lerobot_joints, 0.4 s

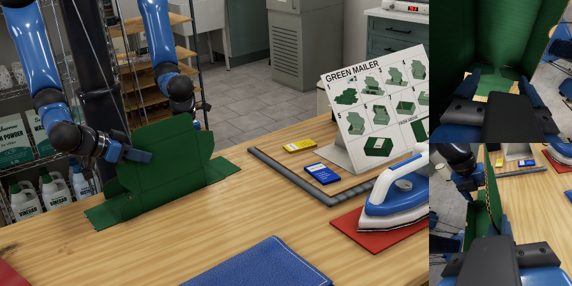R joints 3 26 74 58 -99 -86, 582 -58 1077, -2 84 -55, 100 4 2, 7. L joints -15 14 94 0 -108 -71, 498 105 986, -1 0 -100, -100 -8 1, 86. Torso joints 830. Base. Camera 1638 -348 1624, -81 38 -44, 47 87 -11
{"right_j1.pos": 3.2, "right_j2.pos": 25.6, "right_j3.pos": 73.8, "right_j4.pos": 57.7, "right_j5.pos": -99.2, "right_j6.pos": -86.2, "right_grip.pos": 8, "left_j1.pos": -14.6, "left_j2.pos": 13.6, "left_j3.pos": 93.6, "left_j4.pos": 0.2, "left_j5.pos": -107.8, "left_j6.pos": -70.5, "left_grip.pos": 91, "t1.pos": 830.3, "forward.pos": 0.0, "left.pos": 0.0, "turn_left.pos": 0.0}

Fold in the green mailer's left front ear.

{"right_j1.pos": 3.2, "right_j2.pos": 25.6, "right_j3.pos": 72.7, "right_j4.pos": 57.8, "right_j5.pos": -98.7, "right_j6.pos": -85.8, "right_grip.pos": 0, "left_j1.pos": -14.4, "left_j2.pos": 14.3, "left_j3.pos": 90.9, "left_j4.pos": 0.2, "left_j5.pos": -105.5, "left_j6.pos": -70.8, "left_grip.pos": 91, "t1.pos": 829.5, "forward.pos": 0.1, "left.pos": -0.2, "turn_left.pos": 0.0}
